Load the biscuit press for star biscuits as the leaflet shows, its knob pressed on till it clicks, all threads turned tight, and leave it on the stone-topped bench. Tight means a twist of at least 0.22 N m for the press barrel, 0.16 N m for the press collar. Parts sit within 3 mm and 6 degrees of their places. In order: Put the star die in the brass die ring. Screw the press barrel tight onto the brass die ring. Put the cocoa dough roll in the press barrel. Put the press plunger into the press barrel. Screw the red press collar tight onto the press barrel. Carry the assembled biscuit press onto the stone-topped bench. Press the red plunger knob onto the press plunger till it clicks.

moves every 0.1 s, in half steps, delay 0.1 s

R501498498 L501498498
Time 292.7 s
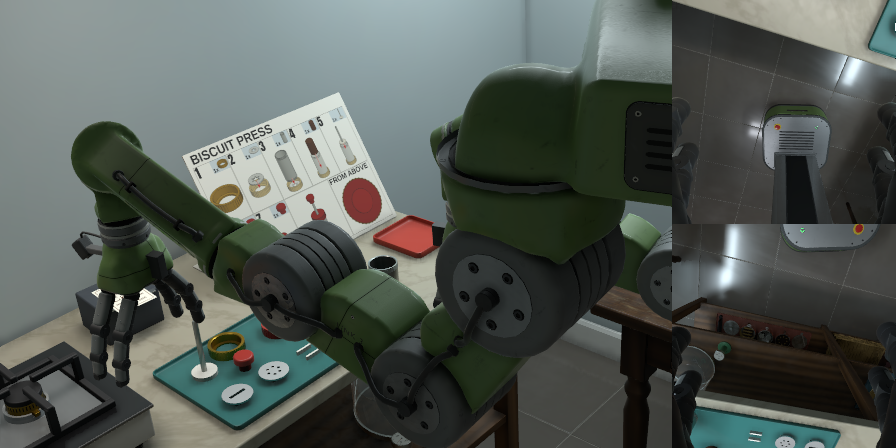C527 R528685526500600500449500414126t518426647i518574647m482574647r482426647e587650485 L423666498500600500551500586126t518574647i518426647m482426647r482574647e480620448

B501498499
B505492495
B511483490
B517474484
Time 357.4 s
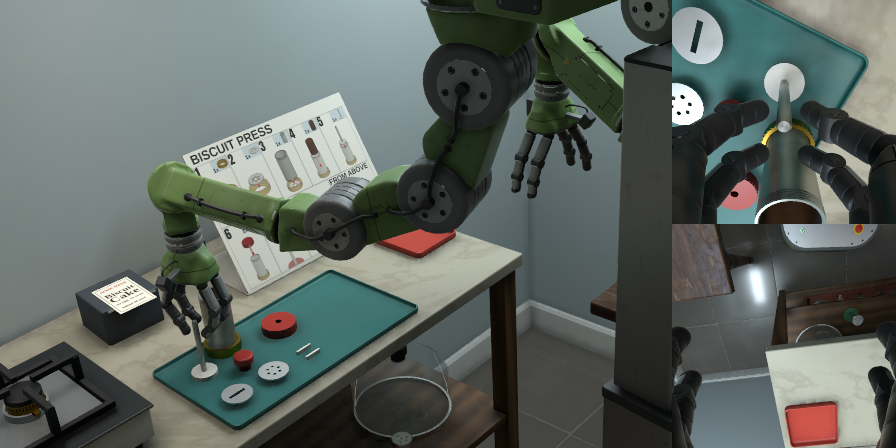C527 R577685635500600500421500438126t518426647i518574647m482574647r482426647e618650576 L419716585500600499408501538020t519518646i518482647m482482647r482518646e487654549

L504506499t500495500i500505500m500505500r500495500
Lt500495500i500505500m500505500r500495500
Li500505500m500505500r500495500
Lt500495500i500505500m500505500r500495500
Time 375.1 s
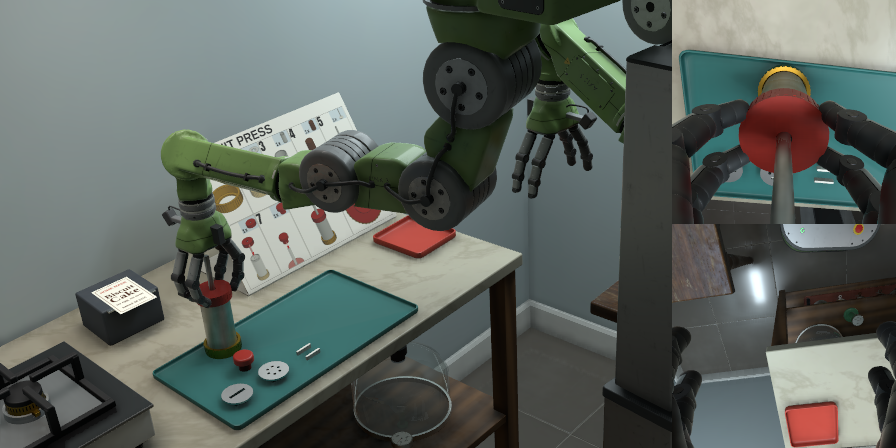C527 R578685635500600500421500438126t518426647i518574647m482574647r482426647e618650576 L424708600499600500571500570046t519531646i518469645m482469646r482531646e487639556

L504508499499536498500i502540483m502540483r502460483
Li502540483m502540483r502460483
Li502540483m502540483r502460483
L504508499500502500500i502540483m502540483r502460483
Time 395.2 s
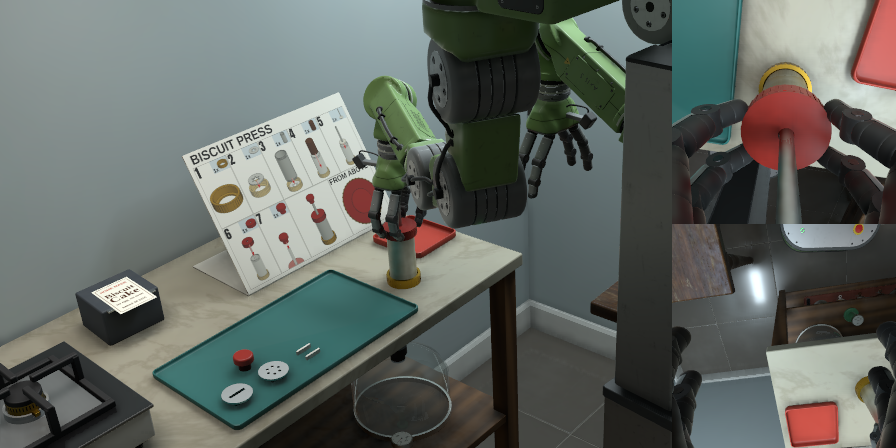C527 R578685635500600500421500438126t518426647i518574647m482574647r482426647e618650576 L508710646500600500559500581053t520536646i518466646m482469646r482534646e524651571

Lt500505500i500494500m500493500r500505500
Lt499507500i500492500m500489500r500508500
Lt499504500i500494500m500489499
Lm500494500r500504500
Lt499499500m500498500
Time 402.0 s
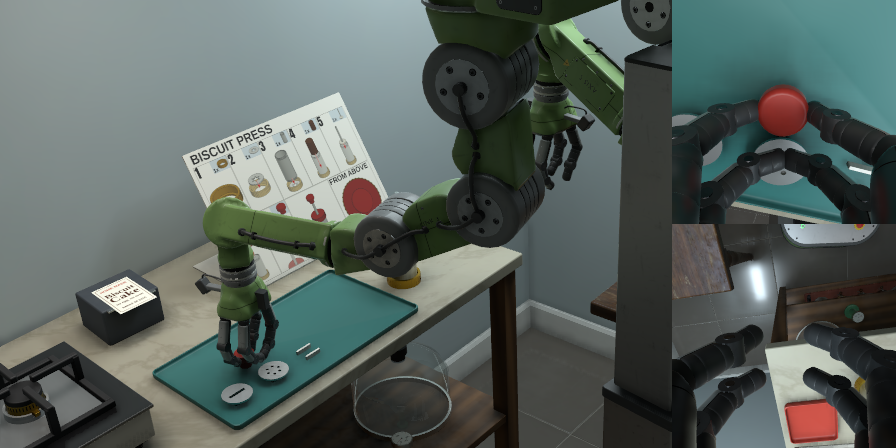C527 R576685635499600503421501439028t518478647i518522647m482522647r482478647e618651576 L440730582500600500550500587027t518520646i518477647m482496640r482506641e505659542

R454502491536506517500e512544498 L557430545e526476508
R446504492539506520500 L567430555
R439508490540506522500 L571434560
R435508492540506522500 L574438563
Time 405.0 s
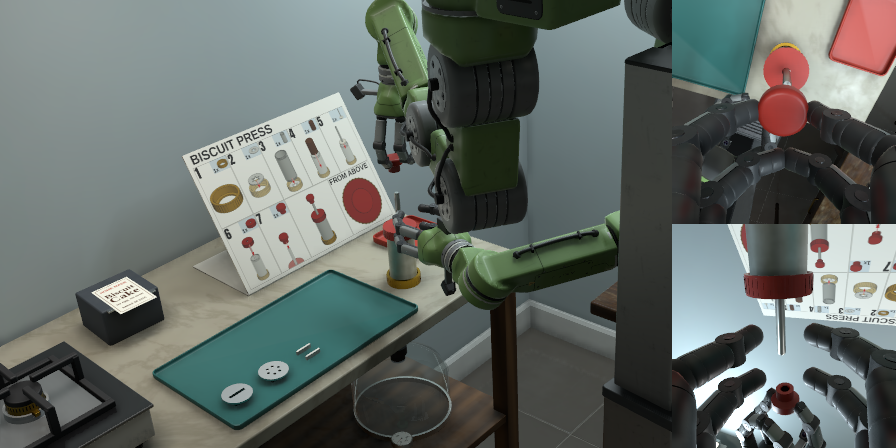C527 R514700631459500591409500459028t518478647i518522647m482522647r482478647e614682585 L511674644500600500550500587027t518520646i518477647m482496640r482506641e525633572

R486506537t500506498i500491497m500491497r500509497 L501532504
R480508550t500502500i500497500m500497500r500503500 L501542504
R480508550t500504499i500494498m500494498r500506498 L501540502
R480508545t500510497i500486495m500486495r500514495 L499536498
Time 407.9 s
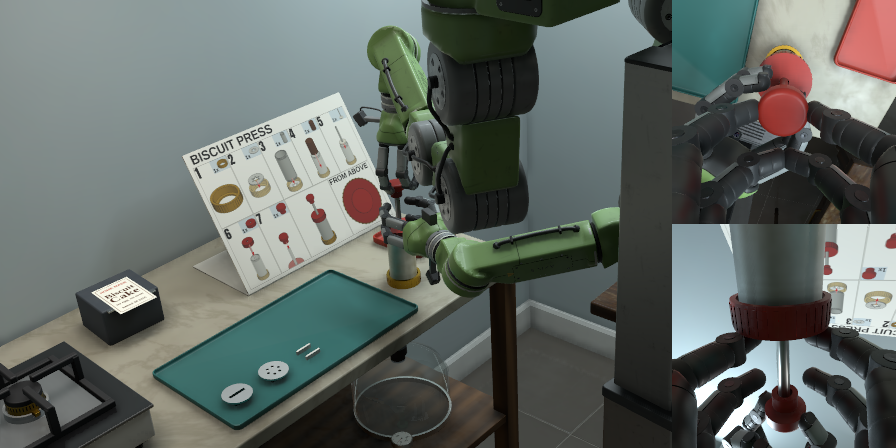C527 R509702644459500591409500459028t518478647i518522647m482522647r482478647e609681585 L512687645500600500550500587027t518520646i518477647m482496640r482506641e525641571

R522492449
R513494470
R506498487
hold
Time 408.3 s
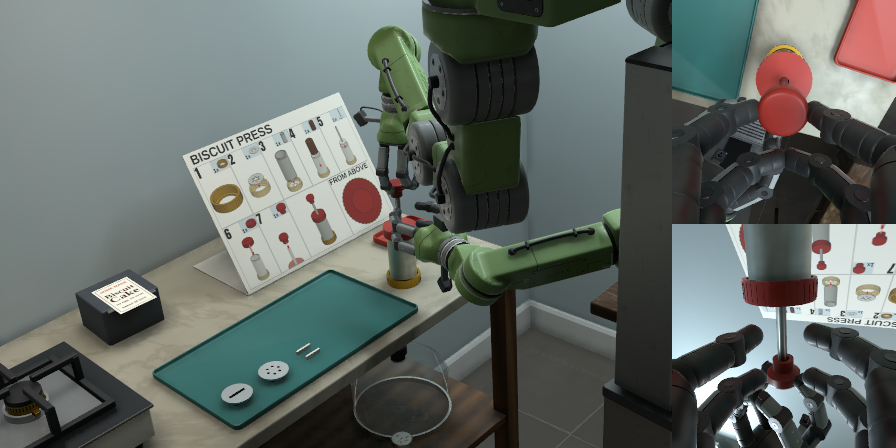C527 R513701635459500591409500459028t518478647i518522647m482522647r482478647e613681585 L512687645500600500550500587027t518520646i518477647m482496640r482506641e525641571

hold
hold
hold
hold
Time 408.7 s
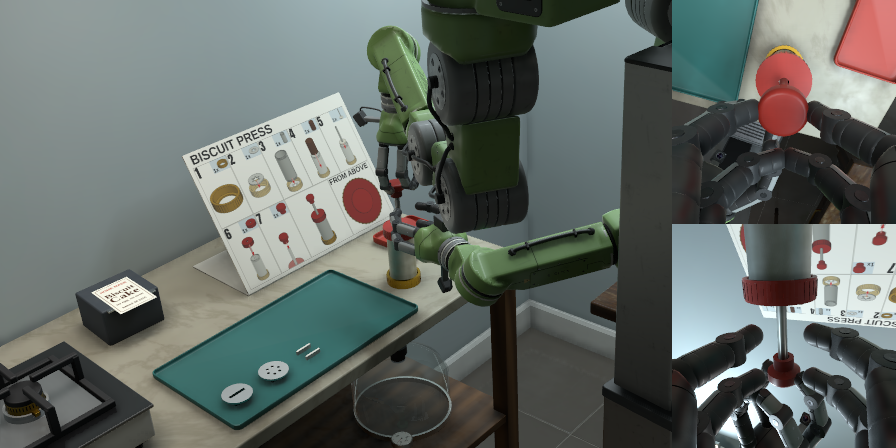C527 R513701635459500591409500459028t518478647i518522647m482522647r482478647e613681585 L512687645500600500550500587027t518520646i518477647m482496640r482506641e525641571

R499498498
R499498498
hold
R501498497
hold
L501488497
L501472497
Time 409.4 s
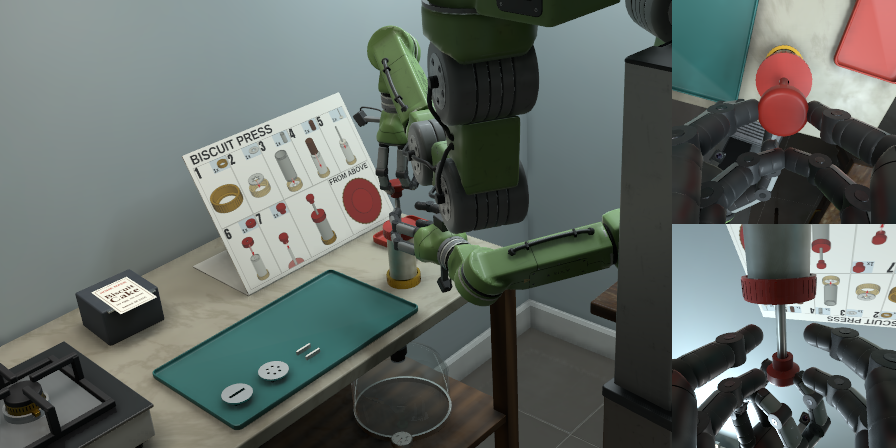C527 R513700635459500591409500459028t518478647i518522647m482522647r482478647e613681585 L512687645500600500550500587027t518520646i518477647m482496640r482506641e525641571

L501458497
L501452497
L501452497
L501456497
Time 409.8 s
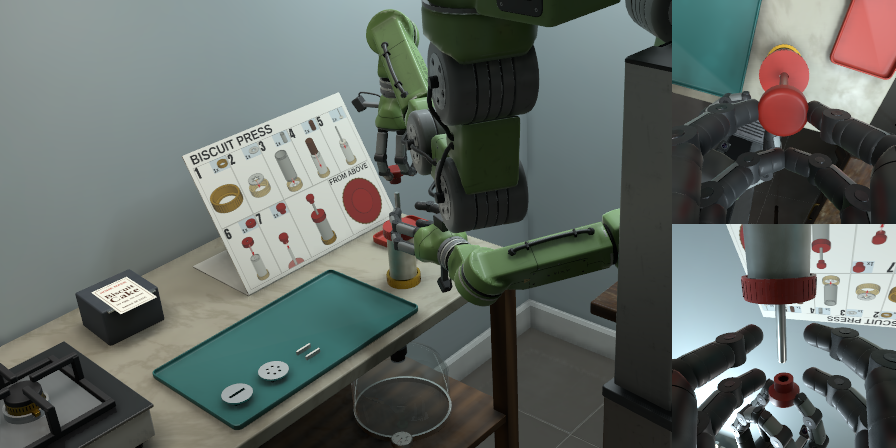C527 R513700635459500591409500459028t518478647i518522647m482522647r482478647e613681585 L512679645500600500550500587027t518520646i518477647m482496640r482506641e525637571

L501466497
hold
hold
hold
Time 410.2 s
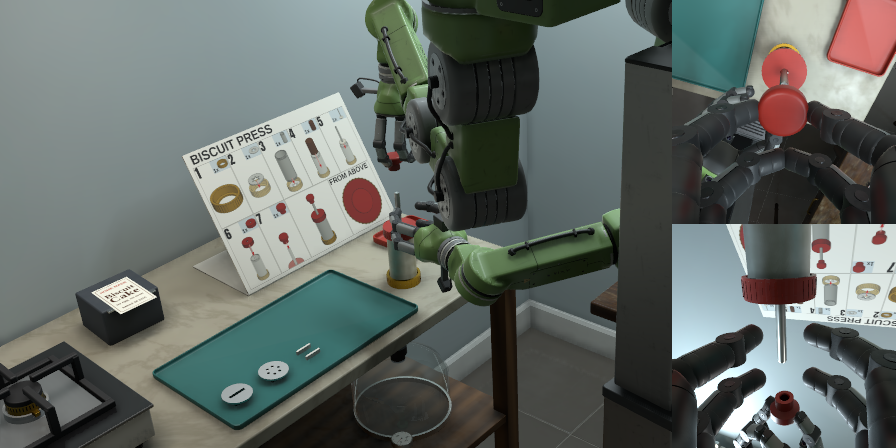C527 R513700635459500591409500459028t518478647i518522647m482522647r482478647e613681585 L512673645500600500550500587027t518520646i518477647m482496640r482506641e525632572

hold
R494502513t500504500i500497500m500497500r500503500 L500516500
R487504528t500504499i500496499m500496499r500504499 L500532500
R484506538t500510497i500486496m500487496r500513496 L500542500
R483508540t500501500i500499500m500499500r500501500 L499542498
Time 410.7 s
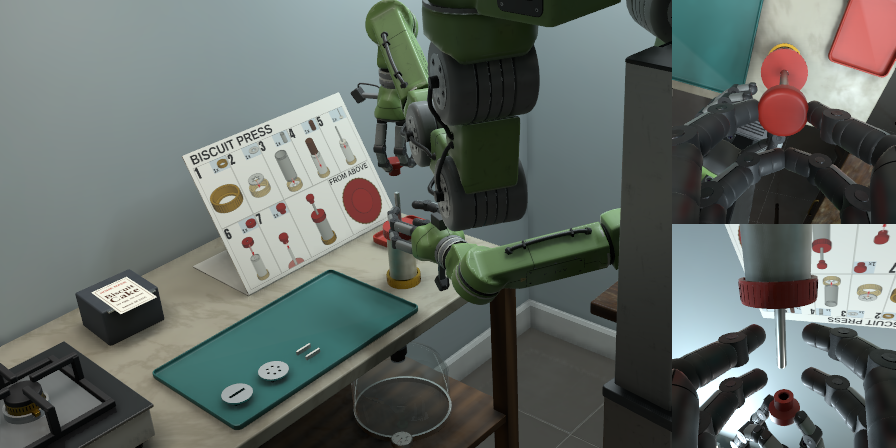C527 R511701638459500591409500459023t518481647i518520647m482520646r482480646e611681585 L512677645500600500550500587027t518520646i518477647m482496640r482506641e525634572

R484506538t500506498i500492497m500492498r500508498 L499536498
R487504530t500499501i500502502m500502502r500498502 L501528497
R493500515t500503501i500498502m500498502r500502502 L503520497
Rt500497501i500499502m500499502r500501502 L501516497
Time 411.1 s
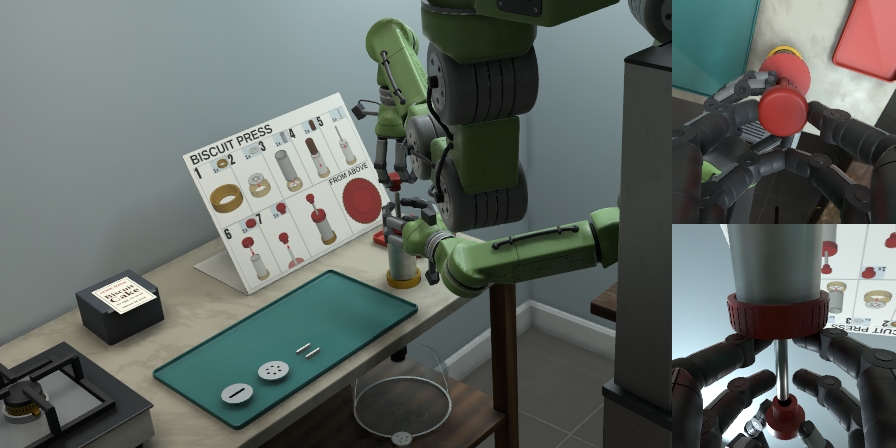C527 R508702646459500591409500459011t518486645i518513645m482513645r482487645e608681585 L511685645500600499550500587027t518520646i518477647m482496640r482506641e525639572

Ri500496501m500496501r500504501 L501508497
Ri500494500m500494500r500506500 L501504497
Ri500494500m500494500r500503500
Ri500494499m500494499r500501499
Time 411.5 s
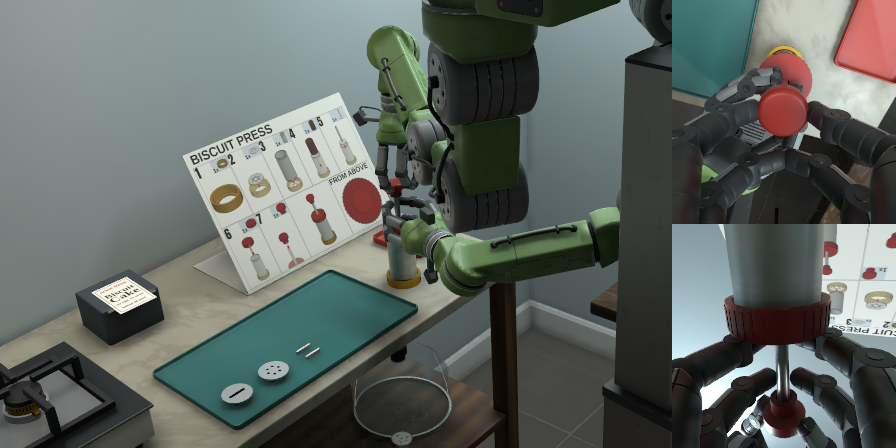C527 R508702646459500591409500459011t518484646i518511647m482511647r482487647e607681585 L511687645500600500550500587027t518520646i518477647m482496640r482506641e525641571

Rt500503499i500493497m500493497r500508497
Rt500511496i500484491m500483491r500520491
Rt500518492i500475485m500474485r500530484
Rt500514494i500479488m500479488r500525488
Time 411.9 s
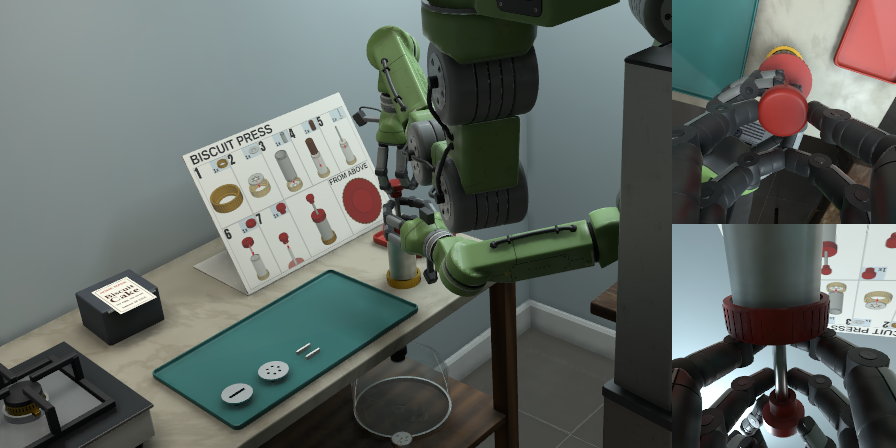C527 R507702646459500591409500459006t518485646i518507646m482508646r482487647e607681585 L511687645500600500550500587027t518520646i518477647m482496640r482506641e525641571

Rt500503499i500493498m500493498r500508497
Rt500497501i500502501m500502501r500498501
Rt500496501i500503501m500503501r500497501
Rt500496500i500503500m500503500r500497500
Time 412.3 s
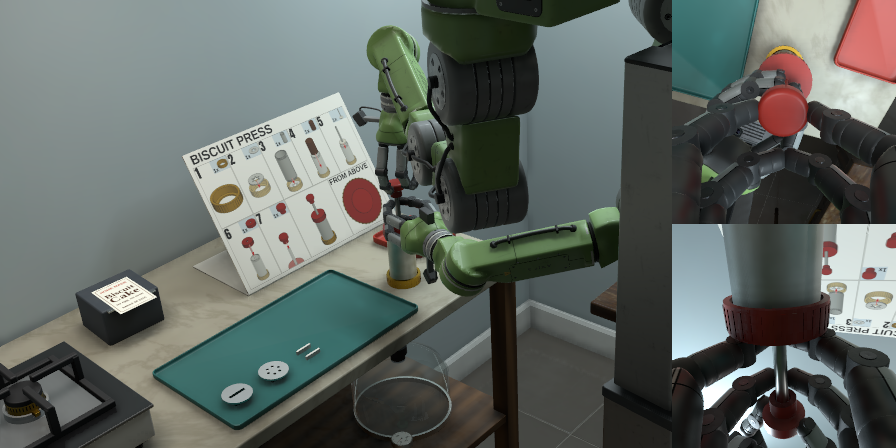C527 R508702646459500591409500459006t518486646i518507647m482508647r482487648e607681585 L511687645500600500550500587027t518520646i518477647m482496640r482506641e525641571

Rt500496500i500503500m500503500r500497500
Rt500494500i500507500m500507500r500493499
Rt500494501i500512500m500511500r500492499
Rr500494499
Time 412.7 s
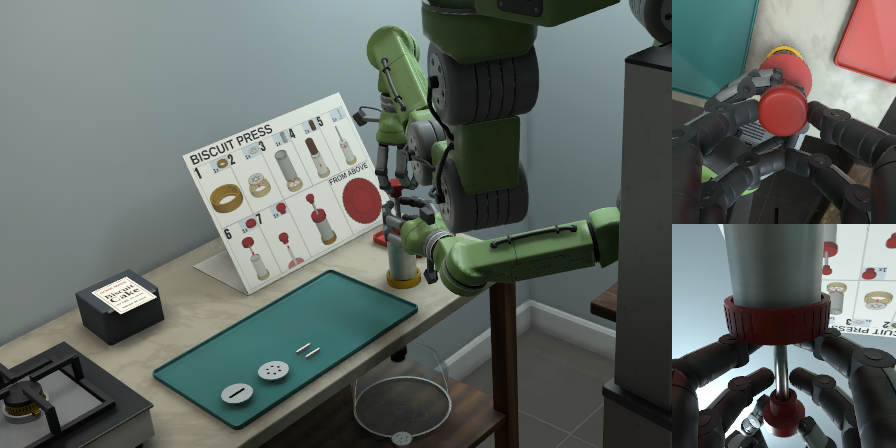C527 R508702646459500591409500459015t518480646i518511647m482512647r482483648e607681585 L511687645500600500550500587027t518520646i518477647m482496640r482506641e525641571

Rt500500501
R502498495t500501500r500499500
R512494474
R523492453
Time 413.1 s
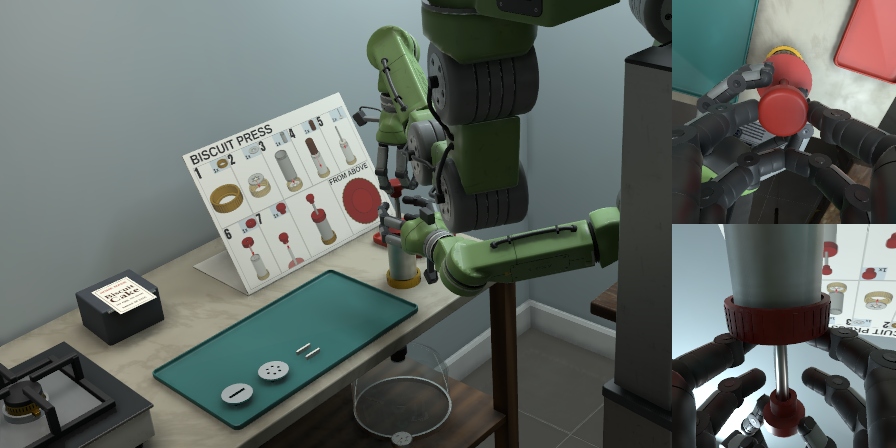C527 R508702646459500591409500459028t518477647i518522647m482521647r482478647e607681585 L511687645500600500550500587027t518520646i518477647m482496640r482506641e525641571

R526490444
R523490451
R513494470
hold
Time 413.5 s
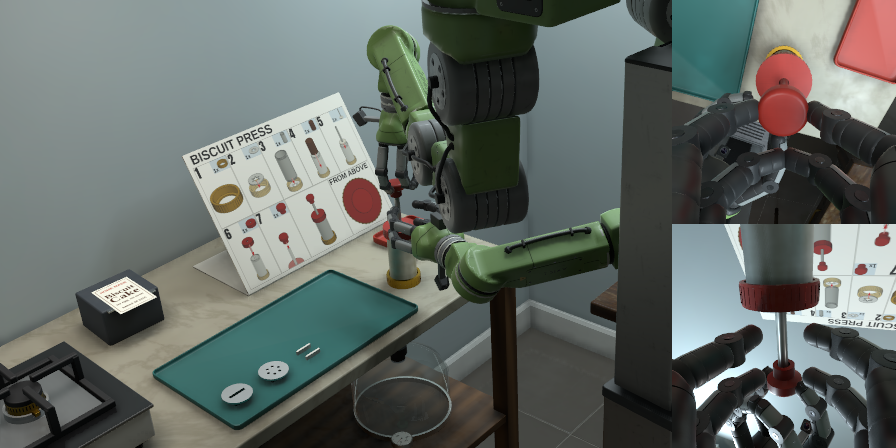C527 R512701636459500591409500459028t518478647i518522647m482522647r482478647e612681585 L511687645500600500550500587027t518520646i518477647m482496640r482506641e525641571

R499498498
hold
hold
L501480497t500470486i499545474r500476486
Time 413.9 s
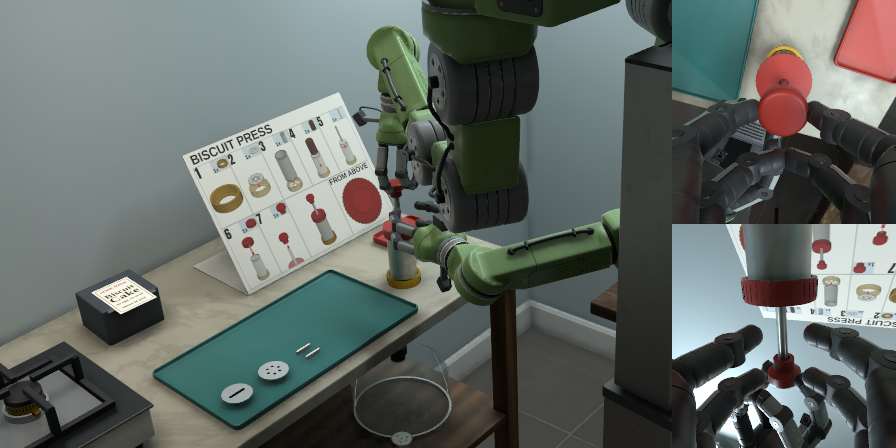C527 R513701635459500591409500459028t518478647i518522647m482522647r482478647e613681585 L511687645500600500550500587027t518520646i518477647m482496640r482506641e525641571

L503460497
L503452497
L501454497
L500456500
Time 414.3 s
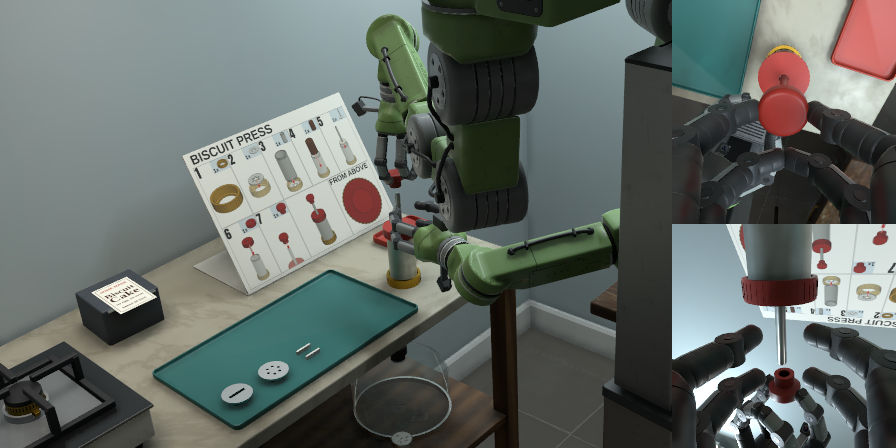C527 R513701635459500591409500459028t518478647i518522647m482522647r482478647e613681585 L511681645500600500550500587027t518521646i518477647m482495641r482505641e525638571

L500458500
L501474497
hold
hold
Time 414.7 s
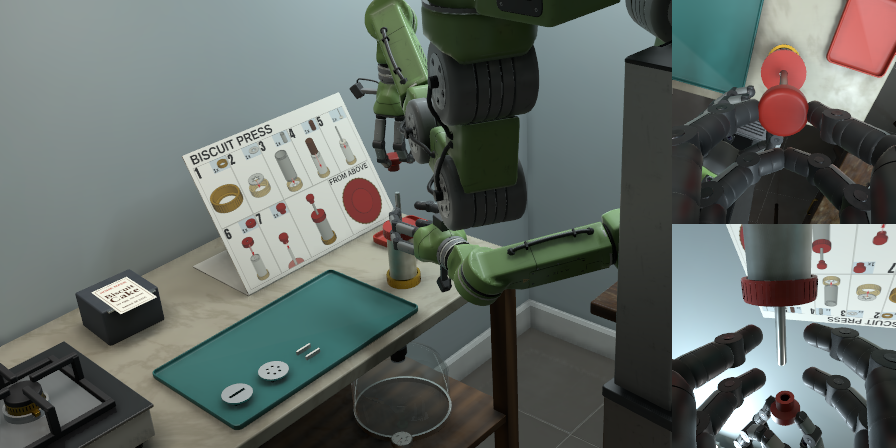C527 R513701635459500591409500459028t518478647i518522647m482522647r482478647e613681585 L511673645500600500550500587027t518521646i518477647m482495641r482505641e525632572

hold
R496502512t500502500i500499500m500499500r500502500 L501516497
R489504527t500506498i500492497m500491497r500509497 L504532499
R484506538t500502500i500498500m500497500r500503500 L504542499
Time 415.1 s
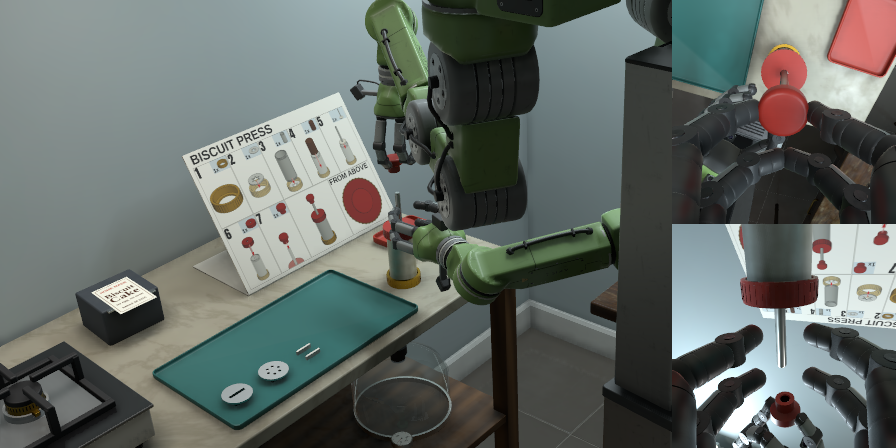C527 R512701637459500591409500459027t518479647i518522647m482521647r482478647e612681585 L511676645500600500550500587027t518521646i518477647m482495641r482505641e525633572

R482506538t500504499i500494498m500493498r500506498 L501542497
R485504535t500510497i500485495m500486495r500514495 L501538497
R489504527t500503501i500497501m500498501r500502501 L501530497
R495502515t500502501i500500502m500499502r500501502 L501520497
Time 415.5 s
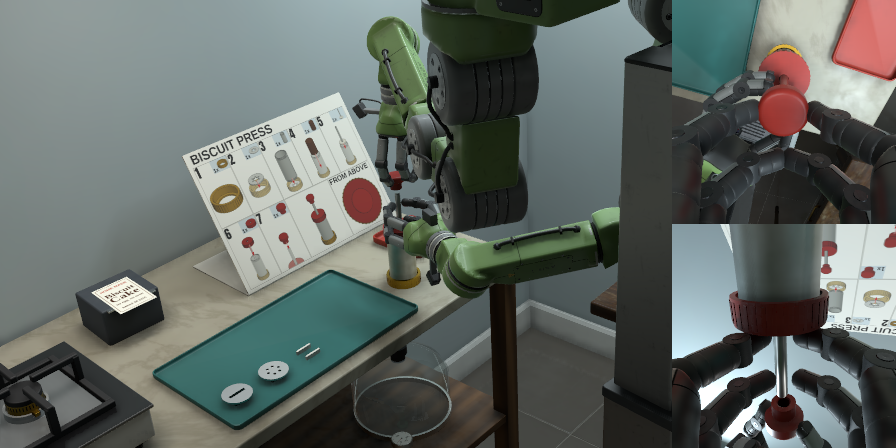C527 R508702645459500591409500459008t518487644i518511643m482510644r482489643e608681585 L512684645500600499550500587027t518521646i518477647m482495641r482505641e525639572

R499500504t500497501i500504502m500503502r500496502 L501516497
Rt500505499i500493498m500493498r500507498
Rt500506498i500490497m500490496r500510497 L501508497
Rt500507498i500490497m500490496r500510497 L499506498
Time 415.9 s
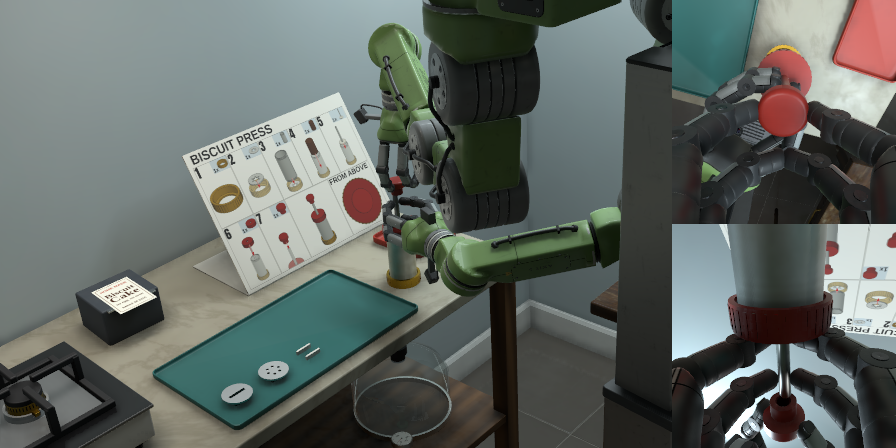C527 R508702646459500591409500459007t518487645i518511645m482511646r482489645e607681585 L512686645500600500550500587027t518521646i518477647m482495641r482505641e526641571

Rt500506497i500491496m500490495r500510496
Rt500507497i500490495m500488495r500510495
Rt500508497i500489495m500487495r500512495
Ri500488494m500486494r500513494
Rt500509496i500486494m500485493r500514494
Rt500510495i500485493m500484492r500515493
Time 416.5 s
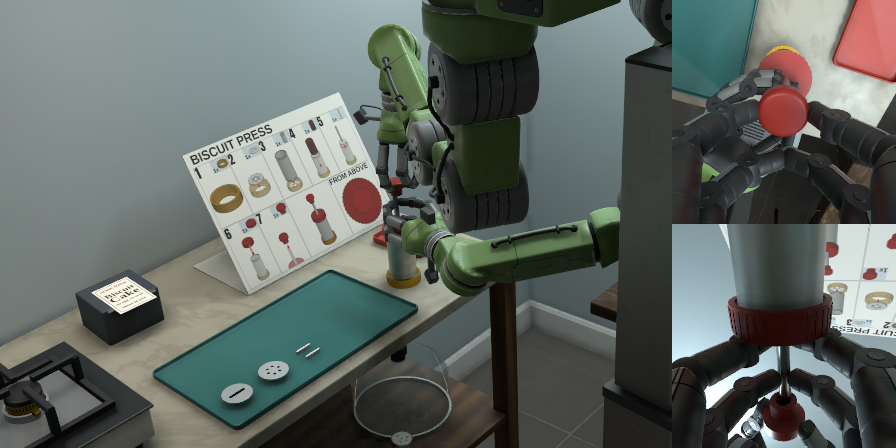C527 R508702646459500591409500459004t518489645i518509645m482509645r482490645e607681585 L512686645500600500550500587027t518521646i518477647m482495641r482505641e526641571

Rt500511495i500484493m500483492r500516493
Rt500512495i500483492m500482492r500517492
Rt500512494i500482491m500481491r500518491
Rt500513494i500481490m500480490r500519490
Rt500514493i500480489m500479489r500521489 L501504497
R500492500t500515492i500478488m500478488r500522488 L501510496
R500486500t500516492m500477487r500523488 L501518496
R497480499i500476487m500476486r500523487 L502522493
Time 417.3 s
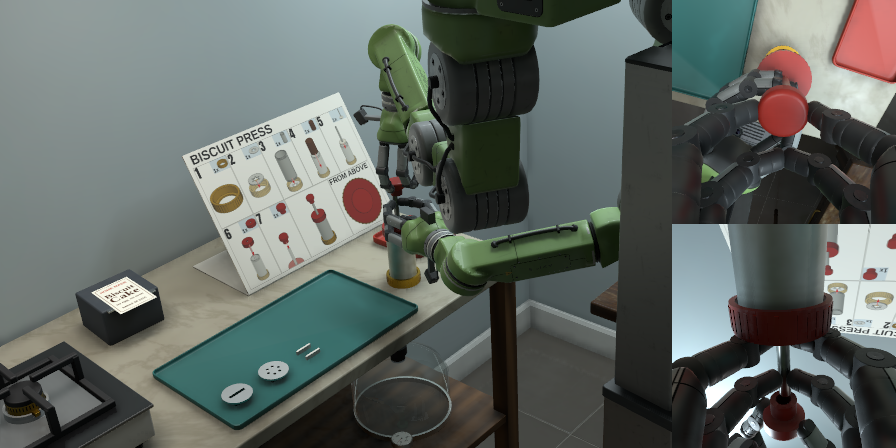C527 R508702647459500591409500459004t519489645i518509645m482509645r482491645e608681585 L512687645500600501550500587027t518521646i518477647m482495641r482505641e526641571

R497476499 L501524491
R499484503t500508495i500481489m500481489r500518489 L501522491
R496484506t500503499i500488494m500487494r500512494 L501522491
Rt500499501i500494498m500493498r500506498
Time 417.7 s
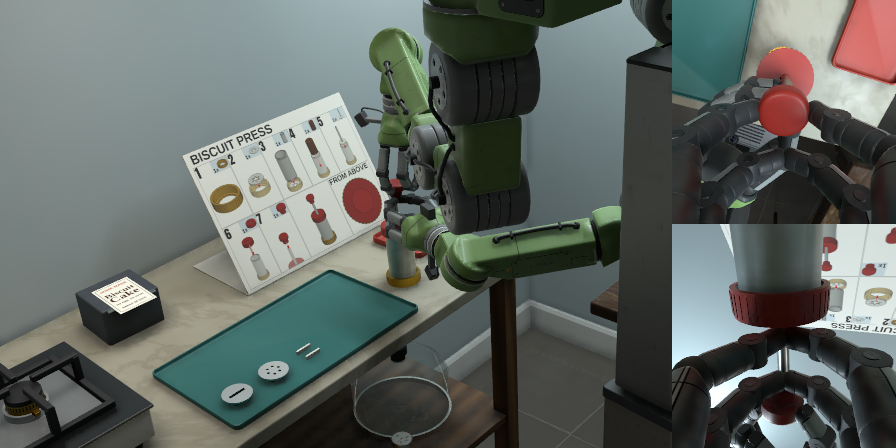C527 R508700646459501591409500459000t519496642i518505643m482505643r482495643e608681585 L512688645499600502550499586027t519521647i518478646m482495641r482505641e526642570

Rt500493505i500507504m500505504r500495504 L501520491495500498500t500468484i500543476
Rt500497504m500501503r500498504 L503520490
Rt500500502m500500502r500496503
Rt500504498i500493497m500495498r500503499
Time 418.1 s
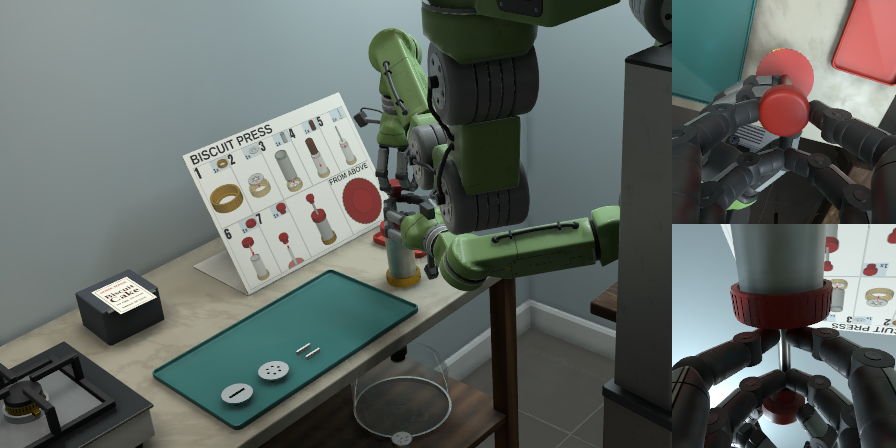C527 R508700646459501591409500459004t519490647i518510646m482507646r482495645e608681585 L511688645499600502551499586027t519521646i518478646m482495641r482505641e526643570

hold
R495488504 L503516490
R497500503 L502506493
R500514500 L502498495
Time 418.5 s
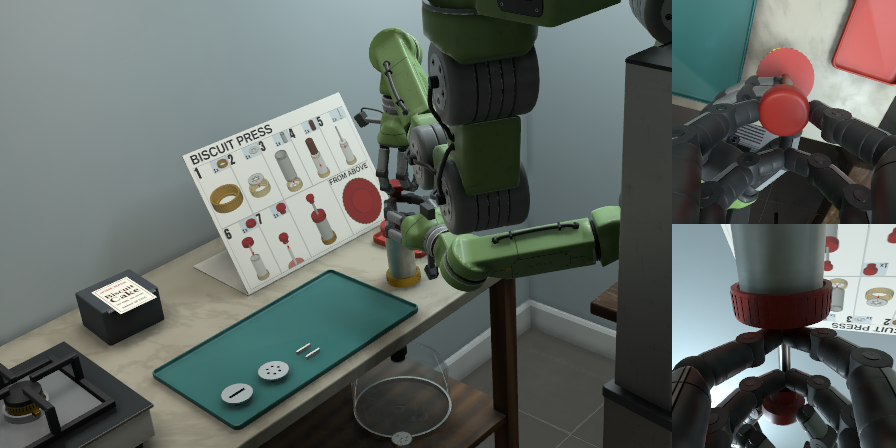C527 R508700646459500591409500459000t519493645i518507645m482506645r482494645e608681585 L512688645499600501551499586027t519521646i518478646m482495641r482505641e526643570

R502514499 L501496497
R503510501i500496499
Ri500495499m500494498
hold
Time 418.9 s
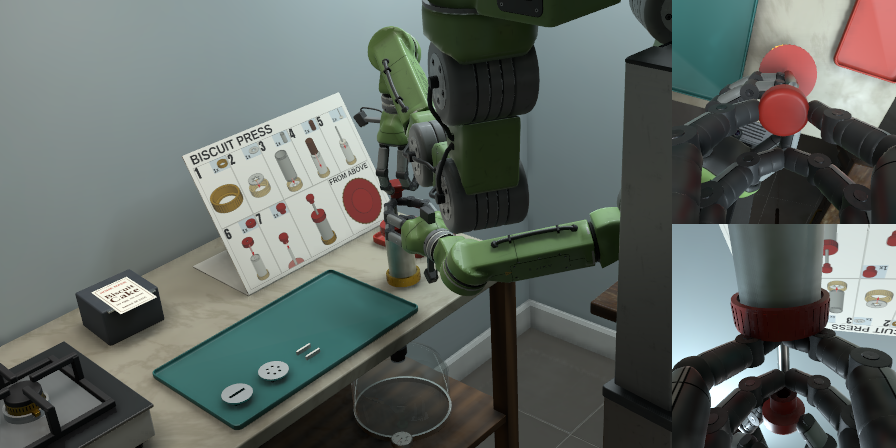C527 R508702646459500591409499459000t518493645i518506645m482506645r482494645e607681585 L512687645500600500550500586027t519521646i518478647m482495641r482505641e526642571

Rt500502499r500505498
hold
Ri500496498r500505498
Rt500499500i500501499m500500498r500500499
Rt500491501i500510501m500509500r500491501
Rt500487502i500516502m500515501r500485502
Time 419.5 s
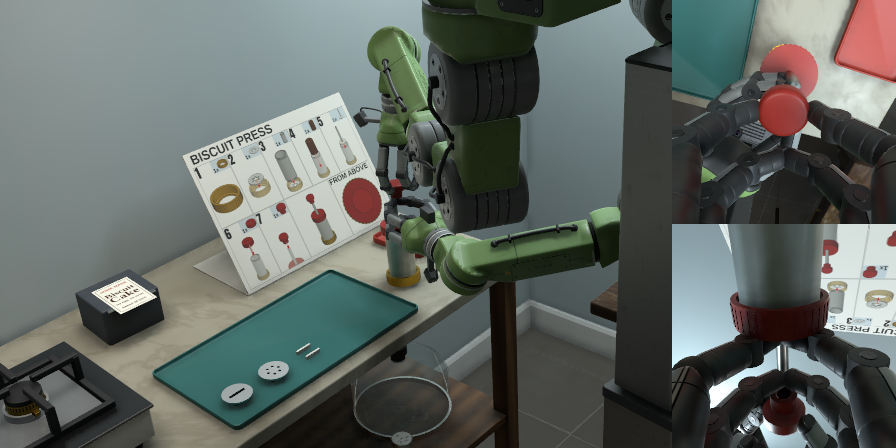C527 R508702646459500591409499459000t518492645i518506645m482506646r482493645e607681585 L512687645500600500550500586027t519521646i518478647m482495641r482505641e525641571

Rt500486502i500515502m500514502r500485502
Rt500489501i500510501
R501500497t500493500i500506500r500496500
Rt500499500i500505501m500502500
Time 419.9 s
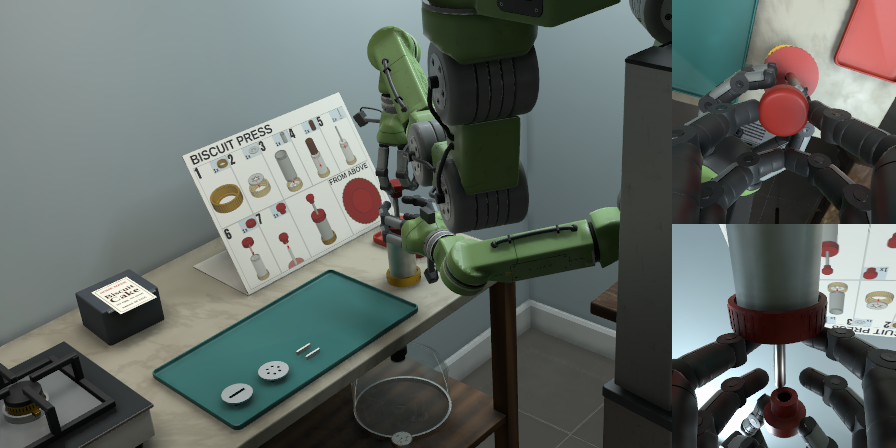C527 R508702647459500591409500459026t518478647i518520646m482520647r482479647e607681585 L512687645500600500550500586027t519521646i518478647m482495641r482505641e525641571

R502500493t500502500
R512496474t500503499i500497499m500497499r500504499
R523494451t500506498i500490497m500492497r500509497
R526492444t500503499i500492498m500494498r500506498
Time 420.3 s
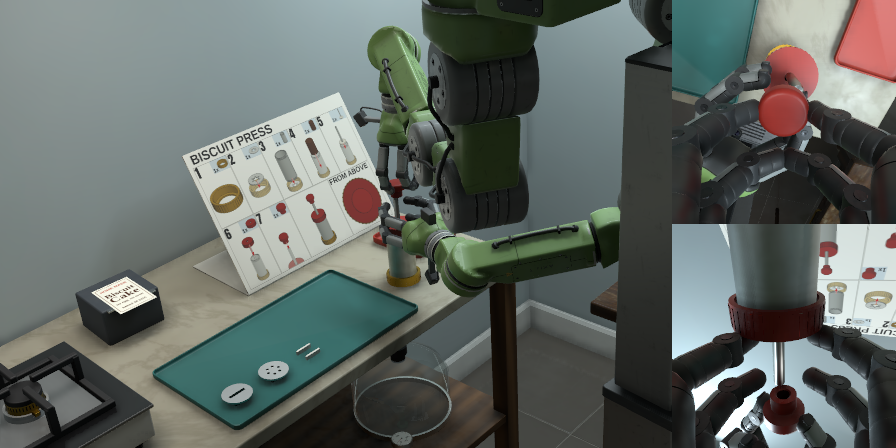C527 R509702645459500591409500459031t518477647i518523647m482521647r482478646e608681585 L512687645500600500550500586027t519521646i518478647m482495641r482505641e525641571

R524492449t500502500r500504499
R514494469t500498501i500506502m500506502r500494502
Ri500506502
R499498498
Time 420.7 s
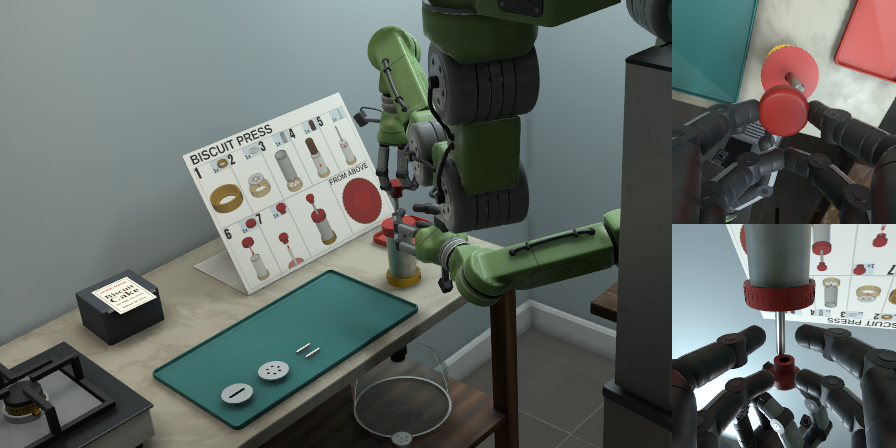C527 R513701635459500591409500459021t518480646i518516645m482516645r482484645e613681585 L512687645500600500550500586027t519521646i518478647m482495641r482505641e525641571

hold
hold
L501478497
L503460497
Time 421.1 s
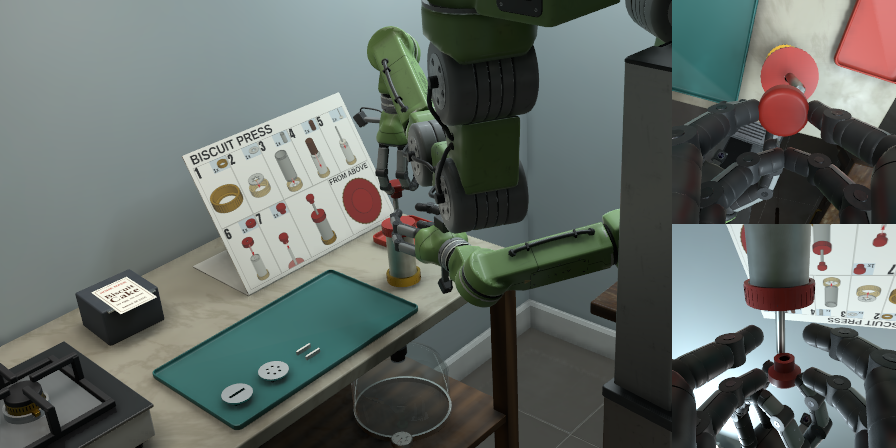C527 R513701635459500591409500459027t518478646i518521647m482522647r482479646e613681585 L512687645500600499550500586027t519521646i518478647m482495641r482505641e525641571

L504450499
L503452497
L501452497
L499460498
